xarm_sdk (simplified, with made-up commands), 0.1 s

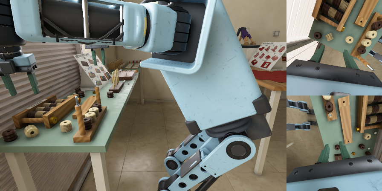R 470 -60 1017, 0 -1 -100, 95 32 0, 32. L 551 295 968, 9 -14 -99, -88 -47 -1, 60. Base. Camera -5 670 1109, 30 -90 -32, -95 -30 -5
right.set_servo_cartesian([470.4, -59.8, 1017.5, -179.9, 0.4, 108.6])
right.set_gripper_position(248)
left.set_servo_cartesian([550.6, 294.7, 968.4, -179.5, -9.5, -61.8])
left.set_gripper_position(466)
base.move(0.0, 0.0, 0.0)

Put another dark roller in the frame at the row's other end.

right.set_servo_cartesian([470.3, -59.4, 1017.5, -179.9, 0.5, 108.6])
left.set_servo_cartesian([564.2, 291.0, 928.6, -179.3, -22.7, -49.2])
base.move(0.0, -0.1, 0.0)
